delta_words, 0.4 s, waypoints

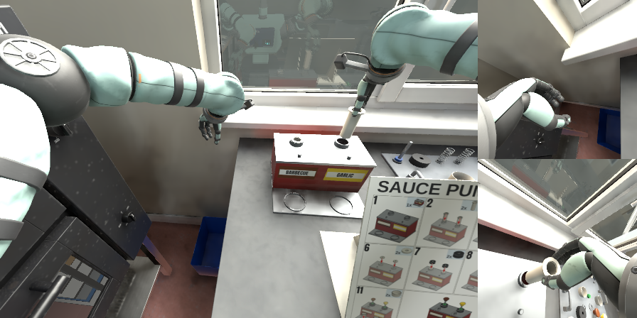R 309 234 453, -2 100 0, 58 1 81, 34, tips 14 15 105, 19 62 105, 5 62 105. L -91 340 477, 0 100 1, 70 0 -71, 26, tips 12 -20 104, 20 -58 105, 5 -58 105. Base. Head 6 30. Camera 486, -1 67 74, 100 2 0

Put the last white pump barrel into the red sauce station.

R left 2 down 13 tipaway 0 close 15t501521495i500489498m500491497 L right 0 open 1t500500500i500500500m500500500 B500500500
